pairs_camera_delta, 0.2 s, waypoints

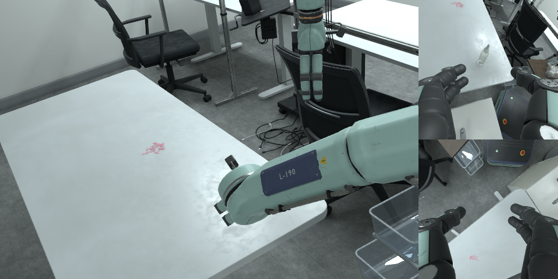R 282 -150 1251, 15 85 51, -24 53 -81, 94, tips 0 -60 177, 15 56 178, -15 56 178. L 98 123 1044, 12 11 99, 82 -57 -3, 94, tips 0 60 177, 15 -56 178, -15 -56 178. Camera 831, -15 -84 -51

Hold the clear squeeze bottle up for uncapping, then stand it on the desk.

R: position x=+0 y=+0 z=+0 rotation rx=+0.0 ry=+0.0 rz=+0.0 grip=+2 thumb thumb_x=+0 thumb_y=-3 thumb_z=+0 index index_x=+0 index_y=-1 index_z=+0 middle middle_x=+0 middle_y=-1 middle_z=+0 | L: position x=-1 y=+19 z=+26 rotation rx=+10.9 ry=-1.1 rz=+7.8 grip=+3 thumb thumb_x=+0 thumb_y=+3 thumb_z=+0 index index_x=+0 index_y=+1 index_z=+0 middle middle_x=+0 middle_y=+1 middle_z=+0
